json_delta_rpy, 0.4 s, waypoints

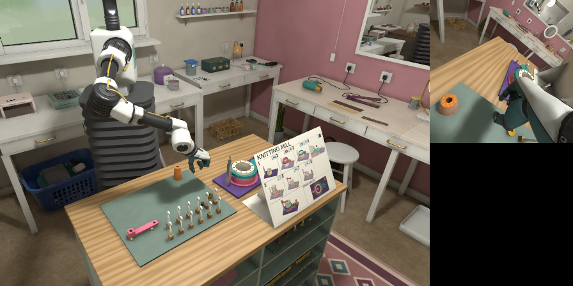R 327 -428 902, -5 6 -100, 83 55 -1, 15, tips 15 26 124, 16 68 125, 6 43 74, -10 40 65, -21 39 59. Base. Camera 224 -1509 1672, 14 85 -51, 99 -15 2

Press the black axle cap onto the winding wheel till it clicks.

{"arm": {"position": {"x": 14.4, "y": -1.5, "z": -2.0}, "rotation": {"roll": 1.1, "pitch": 0.0, "yaw": -23.7}, "grip": 0.19, "thumb": {"thumb_x": -0.1, "thumb_y": -2.4, "thumb_z": 0.5}, "index": {"index_x": -0.4, "index_y": 2.9, "index_z": 0.3}, "middle": {"middle_x": 0.0, "middle_y": 0.0, "middle_z": 0.8}, "ring": {"ring_x": -0.1, "ring_y": 0.7, "ring_z": 0.8}, "little": {"little_x": 0.1, "little_y": 0.3, "little_z": 0.3}}}
